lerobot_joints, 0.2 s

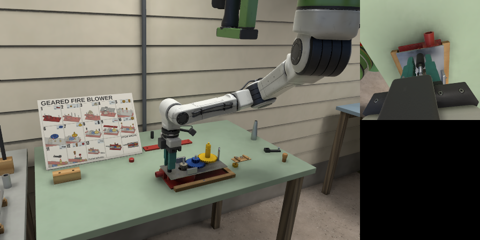R joints 27 61 -109 108 57 -83 -2, 737 209 77, 0 0 -100, 100 0 0, 25. Torso joints 568. Base. Camera -149 627 609, 84 -43 -33, -45 -89 4
{"j1.pos": 26.8, "j2.pos": 61.4, "j3.pos": -108.8, "j4.pos": 108.3, "j5.pos": 56.8, "j6.pos": -83.2, "j7.pos": -1.8, "grip.pos": 26, "t1.pos": 567.8, "forward.pos": 0.0, "left.pos": 0.0, "turn_left.pos": 0.0}

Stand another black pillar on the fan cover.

{"j1.pos": 26.9, "j2.pos": 62.5, "j3.pos": -107.9, "j4.pos": 109.9, "j5.pos": 58.0, "j6.pos": -84.3, "j7.pos": -1.2, "grip.pos": 26, "t1.pos": 567.7, "forward.pos": 0.2, "left.pos": 0.0, "turn_left.pos": 0.0}
